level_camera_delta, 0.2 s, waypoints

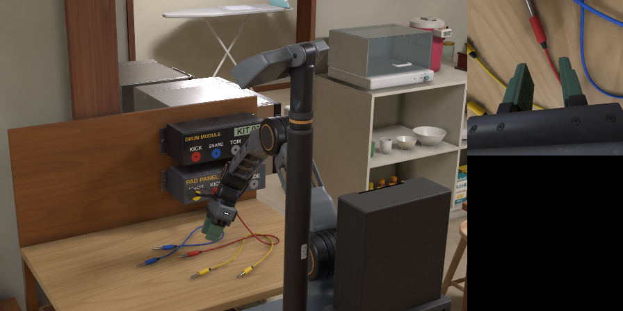R -67 924 1980, -38 92 -12, -30 0 96, 34. Base. Camera 987, 0 33 95, 100 0 0

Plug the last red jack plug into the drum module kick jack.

R485507494498492504500 B500500500
